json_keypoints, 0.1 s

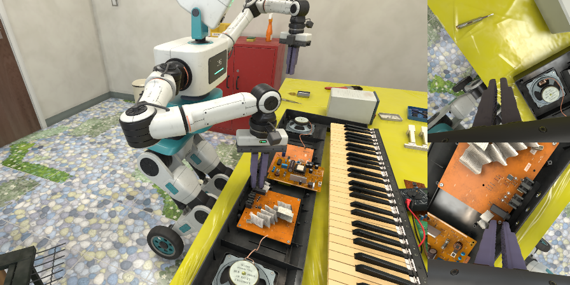R 407 -373 38, 1 0 -100, -93 -37 -1, 10. L 400 270 207, 0 0 -100, 91 -42 0, 8. Base. Camera 506 -974 516, -32 81 -50, 93 36 0
{"right": {"points": [405.9, -373.2, 158.2, 420.6, -367.2, 38.3, 392.7, -378.4, 38.1]}, "left": {"points": [400.2, 269.2, 326.9, 412.3, 263.8, 206.8, 387.4, 275.5, 206.9]}, "base": [0.0, 0.0, 0.000]}

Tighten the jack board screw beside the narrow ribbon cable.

{"right": {"points": [403.2, -376.8, 158.2, 413.9, -365.2, 38.3, 393.4, -387.1, 38.1]}, "left": {"points": [400.0, 269.1, 327.0, 412.7, 263.5, 207.0, 386.7, 275.7, 207.1]}}
